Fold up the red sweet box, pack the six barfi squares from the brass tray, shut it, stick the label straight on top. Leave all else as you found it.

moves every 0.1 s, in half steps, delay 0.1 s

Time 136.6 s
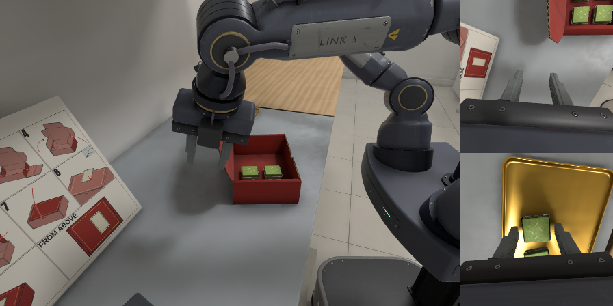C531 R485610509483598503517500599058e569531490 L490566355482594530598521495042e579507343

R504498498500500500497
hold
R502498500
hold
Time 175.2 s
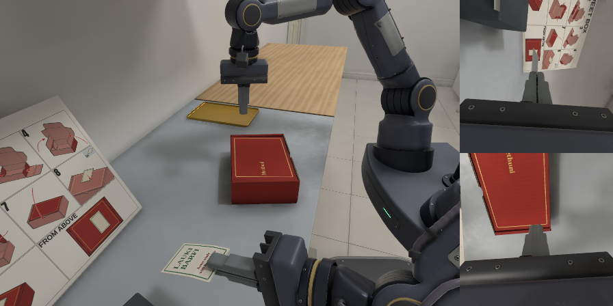C531 R509574425500600500400500499000e580508457 L495583322412524541479403510000e597509309

L539500606500486500500
L539500606500486500500
L537500604500486500500
L537502604500486500500
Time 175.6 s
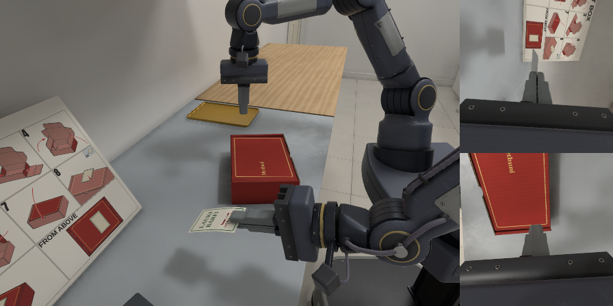C531 R509574425500600500400500499000e580508457 L503583344408524532478403508000e600504316

L539500604500486500500
L539502602500486500500
L539502602500486500500
L537502602500484500500
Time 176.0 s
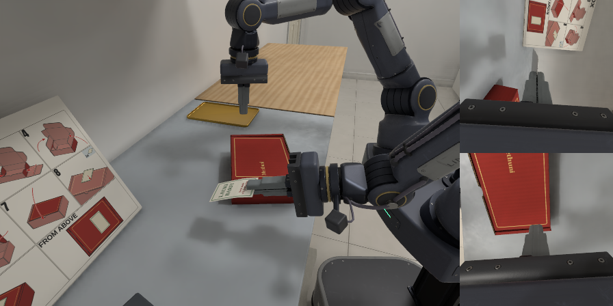C531 R509574425500600500400500499000e580508457 L510584365406523523477403506000e595503324

L539502602500484500500
L539502602500484500500
L539502602500484500500
L539500602500484500500
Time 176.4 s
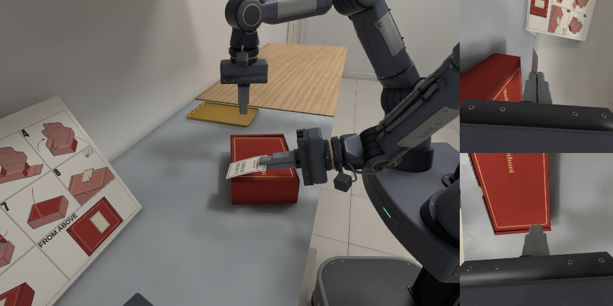C531 R509574425500600500400500499000e580508457 L518584387404524513477403503000e585503340

L537502600500486500500
L535506602500486500500
L525516603500484500500
L513524595500486500500
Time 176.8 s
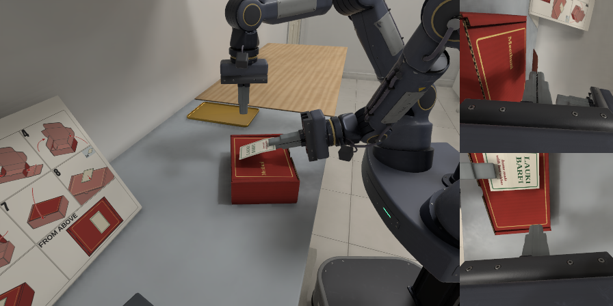C531 R509574425500600500400500499000e580508457 L525586408403524503476403501000e579507362

L507518560500492500500
L503506522
hold
hold
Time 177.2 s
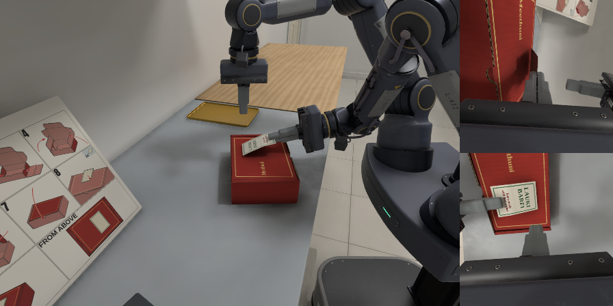C531 R509574425500600500400500499000e581507457 L525588416403524499476403500000e577511371

hold
L502498498
L502498496
L500498496
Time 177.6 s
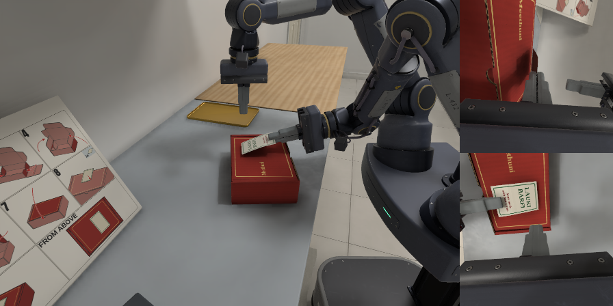C531 R509574425500600500400500499000e581508457 L525588415403524499476403500000e577511370

L500498496
hold
hold
hold
R507534474 L506508498500498500500
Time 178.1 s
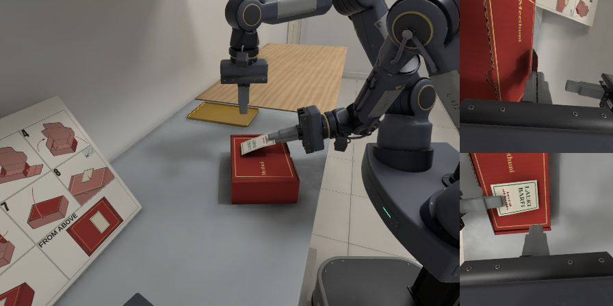C531 R509574425500600500400500499000e580508457 L525588415403524499476403500000e577511370

R514568453 L510516497
R517584449 L510520497
R514576459 L508516498
R509560476 L506514500
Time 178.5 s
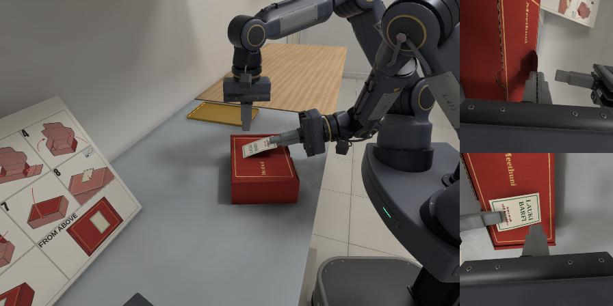C531 R511587417500600500400500499000e578510453 L526591414403524498476403500000e575513373

R507550490 L504514500
R504534500
R504526500
hold
